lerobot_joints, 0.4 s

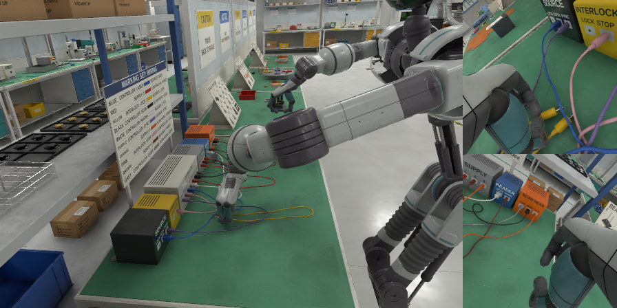R joints 111 103 -105 132 53 -54 51, 490 -497 190, 0 0 -100, 99 -17 0, 10, tips 24 36 133, 26 80 135, 9 54 93. L joints 99 31 -110 97 60 -99 153, 676 179 5, 0 0 -100, -15 -99 0, 0, tips 24 -46 132, 28 -67 135, 8 -54 87. Torso joints 509. Base. Camera 508 1110 675, 14 -90 -40, -99 -13 -5
{"right_j1.pos": 111.4, "right_j2.pos": 102.6, "right_j3.pos": -104.9, "right_j4.pos": 131.8, "right_j5.pos": 53.3, "right_j6.pos": -54.4, "right_j7.pos": 50.6, "right_grip.pos": 9, "right_thumb_x.pos": 23.9, "right_thumb_y.pos": 36.4, "right_thumb_z.pos": 133.3, "right_index_x.pos": 25.9, "right_index_y.pos": 79.9, "right_index_z.pos": 135.2, "right_middle_x.pos": 8.6, "right_middle_y.pos": 54.5, "right_middle_z.pos": 92.8, "left_j1.pos": 99.1, "left_j2.pos": 31.3, "left_j3.pos": -110.4, "left_j4.pos": 96.9, "left_j5.pos": 60.4, "left_j6.pos": -98.9, "left_j7.pos": 153.4, "left_grip.pos": 0, "left_thumb_x.pos": 24.0, "left_thumb_y.pos": -46.1, "left_thumb_z.pos": 132.3, "left_index_x.pos": 27.5, "left_index_y.pos": -67.5, "left_index_z.pos": 134.9, "left_middle_x.pos": 8.4, "left_middle_y.pos": -53.8, "left_middle_z.pos": 86.7, "t1.pos": 509.2, "forward.pos": 0.0, "left.pos": 0.0, "turn_left.pos": 0.0}

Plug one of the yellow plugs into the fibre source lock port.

{"right_j1.pos": 111.4, "right_j2.pos": 102.6, "right_j3.pos": -104.8, "right_j4.pos": 131.9, "right_j5.pos": 53.3, "right_j6.pos": -54.5, "right_j7.pos": 50.6, "right_grip.pos": 9, "right_thumb_x.pos": 24.0, "right_thumb_y.pos": 36.5, "right_thumb_z.pos": 133.3, "right_index_x.pos": 25.8, "right_index_y.pos": 80.3, "right_index_z.pos": 135.4, "right_middle_x.pos": 8.6, "right_middle_y.pos": 54.6, "right_middle_z.pos": 92.4, "left_j1.pos": 103.1, "left_j2.pos": 34.6, "left_j3.pos": -108.8, "left_j4.pos": 100.2, "left_j5.pos": 63.5, "left_j6.pos": -102.0, "left_j7.pos": 152.7, "left_grip.pos": 0, "left_thumb_x.pos": 24.5, "left_thumb_y.pos": -48.5, "left_thumb_z.pos": 132.2, "left_index_x.pos": 27.8, "left_index_y.pos": -65.0, "left_index_z.pos": 133.7, "left_middle_x.pos": 8.4, "left_middle_y.pos": -54.3, "left_middle_z.pos": 83.2, "t1.pos": 508.9, "forward.pos": 0.1, "left.pos": 0.0, "turn_left.pos": 0.0}
